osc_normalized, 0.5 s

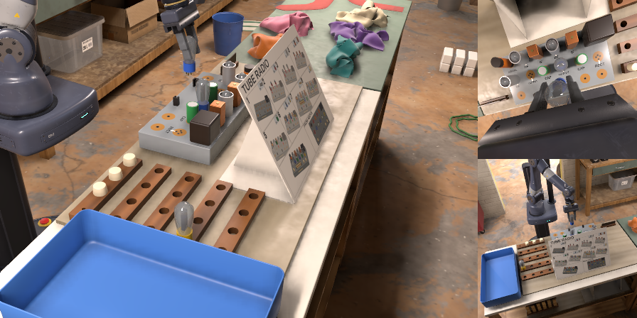R 399 274 222, 31 3 -95, 11 -99 1, 37. Base. Camera 1073 -789 750, -36 74 -57, 89 46 4

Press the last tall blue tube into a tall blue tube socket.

[0.163, 0.604, -0.072, 0.000, 0.000, 0.000, 0.99, 0.000, 0.000, 0.000]
